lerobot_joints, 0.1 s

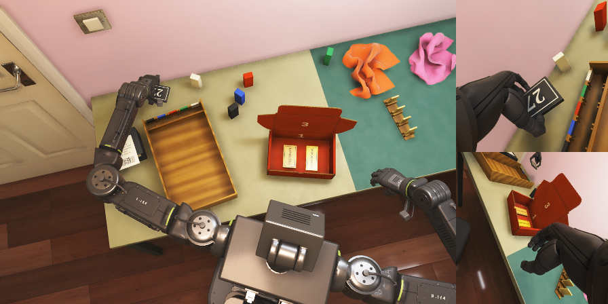R joints 80 91 -77 132 106 -57 -24, 371 -259 173, 0 0 -100, 50 87 0, 29, tips 12 19 104, 17 60 105, 4 60 105, -10 60 102, -23 62 92. L joints 83 87 -87 85 86 -49 5, 507 553 137, 1 1 -100, -99 -10 -1, 37, tips 13 -6 96, 13 -73 96, 5 -38 53, -8 -35 47, -18 -35 43. Torso joints 639. Base. Camera -28 59 1448, 28 13 -95, 29 -96 -5
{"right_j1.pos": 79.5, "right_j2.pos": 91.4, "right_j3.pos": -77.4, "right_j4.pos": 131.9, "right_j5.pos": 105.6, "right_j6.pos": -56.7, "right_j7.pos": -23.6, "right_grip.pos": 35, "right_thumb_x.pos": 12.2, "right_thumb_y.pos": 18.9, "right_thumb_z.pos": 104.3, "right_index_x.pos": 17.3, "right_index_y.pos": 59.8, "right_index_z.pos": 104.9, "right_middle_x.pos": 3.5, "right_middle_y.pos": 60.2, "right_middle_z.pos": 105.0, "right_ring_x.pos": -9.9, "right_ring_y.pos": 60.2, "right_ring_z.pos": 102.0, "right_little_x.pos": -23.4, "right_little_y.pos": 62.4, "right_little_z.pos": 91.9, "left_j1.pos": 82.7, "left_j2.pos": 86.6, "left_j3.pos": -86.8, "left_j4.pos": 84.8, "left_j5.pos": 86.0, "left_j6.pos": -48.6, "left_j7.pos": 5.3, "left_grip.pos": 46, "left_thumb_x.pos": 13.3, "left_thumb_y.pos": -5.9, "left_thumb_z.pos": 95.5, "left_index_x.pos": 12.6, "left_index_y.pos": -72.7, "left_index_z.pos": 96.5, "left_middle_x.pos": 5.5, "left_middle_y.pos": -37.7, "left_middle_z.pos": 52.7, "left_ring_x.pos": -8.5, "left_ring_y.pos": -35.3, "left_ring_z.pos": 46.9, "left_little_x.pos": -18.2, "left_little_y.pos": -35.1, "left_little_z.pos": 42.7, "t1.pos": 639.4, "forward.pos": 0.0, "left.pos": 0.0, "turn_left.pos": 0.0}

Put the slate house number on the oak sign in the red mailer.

{"right_j1.pos": 79.5, "right_j2.pos": 91.4, "right_j3.pos": -77.4, "right_j4.pos": 131.9, "right_j5.pos": 105.5, "right_j6.pos": -56.7, "right_j7.pos": -23.7, "right_grip.pos": 35, "right_thumb_x.pos": 11.9, "right_thumb_y.pos": 18.4, "right_thumb_z.pos": 104.6, "right_index_x.pos": 17.3, "right_index_y.pos": 59.8, "right_index_z.pos": 104.9, "right_middle_x.pos": 3.5, "right_middle_y.pos": 60.3, "right_middle_z.pos": 105.0, "right_ring_x.pos": -9.9, "right_ring_y.pos": 60.2, "right_ring_z.pos": 102.0, "right_little_x.pos": -22.6, "right_little_y.pos": 62.9, "right_little_z.pos": 91.9, "left_j1.pos": 82.3, "left_j2.pos": 91.2, "left_j3.pos": -85.6, "left_j4.pos": 96.8, "left_j5.pos": 90.5, "left_j6.pos": -49.9, "left_j7.pos": -1.5, "left_grip.pos": 27, "left_thumb_x.pos": 13.1, "left_thumb_y.pos": -15.4, "left_thumb_z.pos": 95.0, "left_index_x.pos": 13.6, "left_index_y.pos": -62.7, "left_index_z.pos": 95.4, "left_middle_x.pos": 5.5, "left_middle_y.pos": -37.7, "left_middle_z.pos": 52.6, "left_ring_x.pos": -8.6, "left_ring_y.pos": -35.5, "left_ring_z.pos": 46.7, "left_little_x.pos": -17.8, "left_little_y.pos": -34.3, "left_little_z.pos": 43.4, "t1.pos": 639.5, "forward.pos": 0.1, "left.pos": -0.2, "turn_left.pos": 0.0}
